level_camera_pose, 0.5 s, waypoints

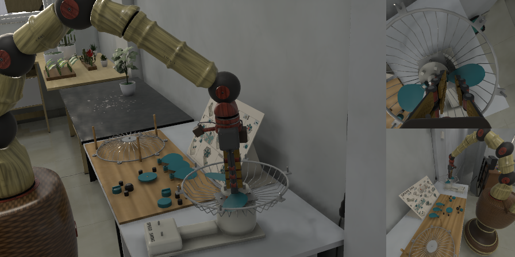R 64 571 1131, 4 100 4, -9 4 -99, 20. Base. Camera 1476, -3 33 94, 100 8 0
R516643533504600504491504401020 B500500500

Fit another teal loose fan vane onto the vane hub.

R516637534504600504497504400020
